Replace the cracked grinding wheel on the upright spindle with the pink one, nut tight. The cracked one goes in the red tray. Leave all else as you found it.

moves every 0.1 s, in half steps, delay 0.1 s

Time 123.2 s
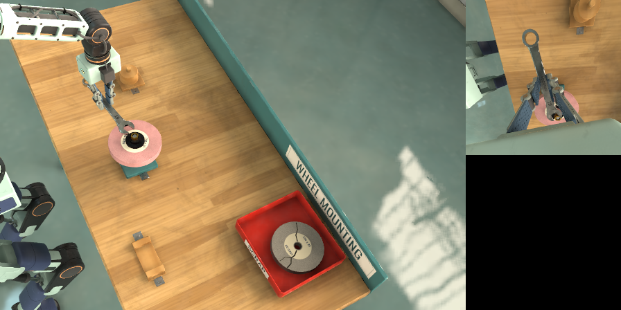C556 R441793479500600500577500564018e375690431

R500500500
R502504500
R502514498
R503516493
R503510493
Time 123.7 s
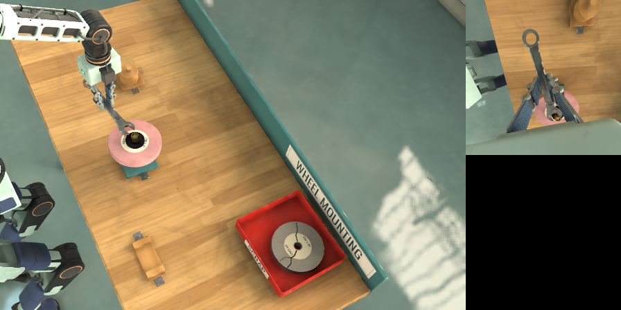C556 R442794478500600499577500564018e376690432

R503504493
R505500493
R507498495
R509498496500500500500
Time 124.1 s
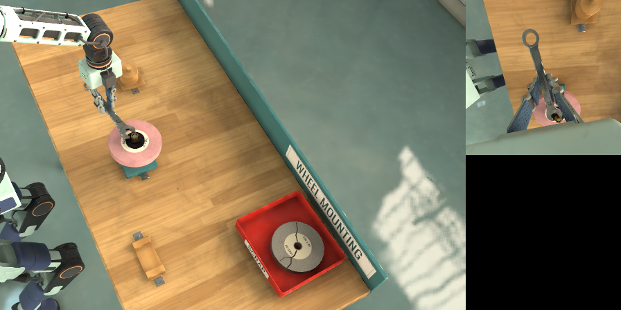C556 R442796477500600500577500564018e376690431

R511500496
R510500500
R508498499
R507498493500496498500
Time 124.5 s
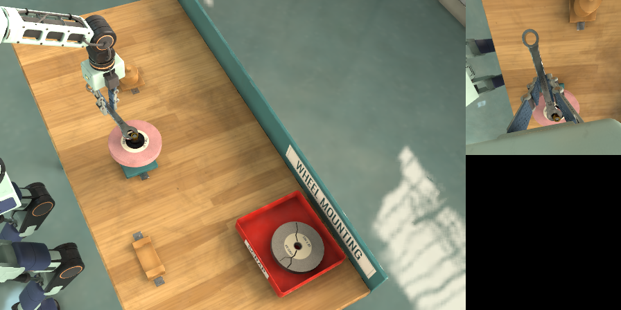C556 R444796477499600500577501564018e378690432

R506498489500494500500
R506498489500494500500
R507498495500498500500
R510500498500504498500
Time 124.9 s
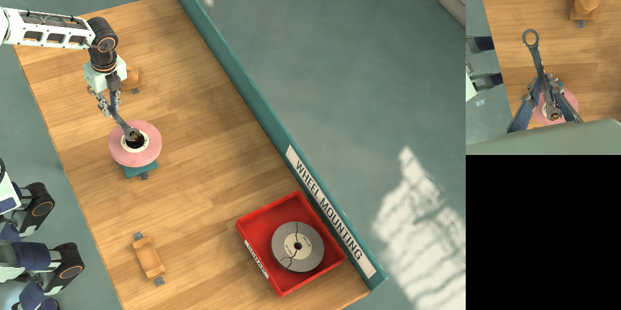C556 R445796475499600500575500566018e378690431

R508500501500506500500
R502500502500502500500
hold
hold
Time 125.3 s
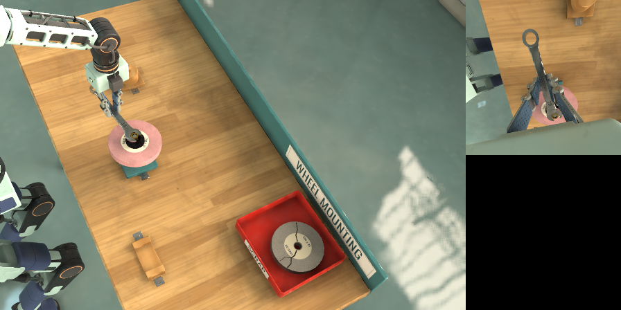C556 R447796475500600500577500564018e379690431

hold
R514498510500514500500
R526498518500528500500
R532500521500532500500
